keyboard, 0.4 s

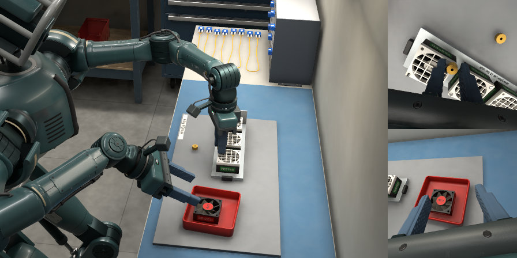R 11 781 884, 81 57 11, 14 0 -99, 68. L 89 849 1133, 0 100 0, -23 0 97, 22. Base. Camera 917, 1 58 82, 100 -2 0

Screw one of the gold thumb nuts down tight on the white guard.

L> q46
